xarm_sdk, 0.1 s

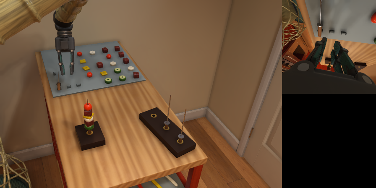R 512 81 99, -13 -48 -87, 96 -26 0, 24. Base. Camera 305 -1060 803, 37 72 -59, 90 -42 5
arm.set_servo_cartesian([512.1, 80.8, 98.7, 179.8, 29.5, 74.7])
arm.set_gripper_position(182)
base.move(0.0, 0.0, 0.0)

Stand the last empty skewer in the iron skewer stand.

arm.set_servo_cartesian([493.8, 111.7, 88.6, 180.2, 38.2, 77.4])
